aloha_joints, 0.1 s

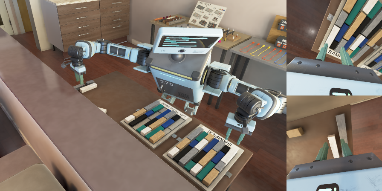R joints 141 89 -91 101 -87 104 -151, 420 -548 81, 0 0 -100, -29 -96 0, 40. L joints 139 72 -82 101 99 -109 32, 475 433 141, 0 -1 -100, 0 -100 1, 40. Torso joints 269. Base. Camera 1289 375 842, -73 -37 -58, -49 87 6
[2.430, 1.254, -1.430, 1.768, 1.733, -1.910, 0.552, 0.37, 2.455, 1.547, -1.588, 1.761, -1.514, 1.814, -2.628, 0.37, 0.269, 0.000, 0.000, 0.000]

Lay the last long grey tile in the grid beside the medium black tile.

[2.430, 1.254, -1.431, 1.768, 1.732, -1.910, 0.551, 0.37, 2.430, 1.579, -1.581, 1.702, -1.544, 1.801, -2.722, 0.37, 0.269, 0.000, 0.000, 0.000]
